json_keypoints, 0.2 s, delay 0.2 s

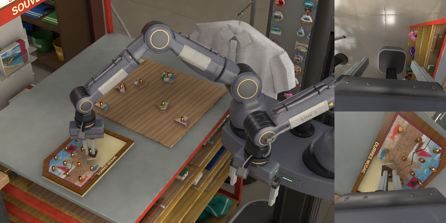R 479 -547 58, 1 0 -100, 68 -73 0, 10. L 441 66 236, 0 0 -100, 0 -100 0, 110. Base. Camera 1308 476 1281, -60 -49 -63, -62 78 -1
{"right": {"points": [477.9, -547.0, 177.7, 468.2, -535.7, 57.7, 488.9, -558.0, 57.8]}, "left": {"points": [440.9, 65.4, 356.0, 440.6, 0.6, 235.9, 440.6, 130.6, 236.0]}, "base": [0.0, 0.0, 0.000]}

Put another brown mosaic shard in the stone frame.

{"right": {"points": [479.5, -546.9, 156.1, 472.1, -539.5, 36.1, 485.9, -554.6, 36.1]}, "left": {"points": [441.0, 65.4, 355.8, 440.8, 0.5, 235.8, 440.8, 130.5, 235.9]}}
